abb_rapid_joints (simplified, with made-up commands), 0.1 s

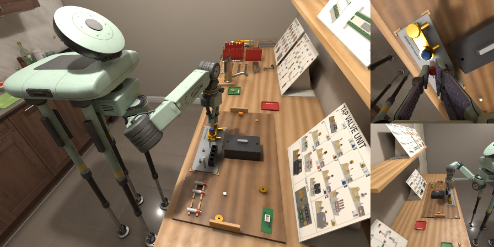R joints 60 114 -64 120 -56 98 8, 573 57 154, 0 0 -100, 87 -49 0, 12. Torso joints 611. Base. Camera 723 -694 727, -28 75 -60, 96 26 -12
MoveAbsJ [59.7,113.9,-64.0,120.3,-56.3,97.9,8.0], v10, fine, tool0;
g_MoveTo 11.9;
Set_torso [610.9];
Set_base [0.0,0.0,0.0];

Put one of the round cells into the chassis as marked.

MoveAbsJ [65.0,110.1,-65.2,120.9,-59.8,99.1,2.3], v300, fine, tool0;
g_MoveTo 9.2;
Set_base [0.0,-0.1,0.0];
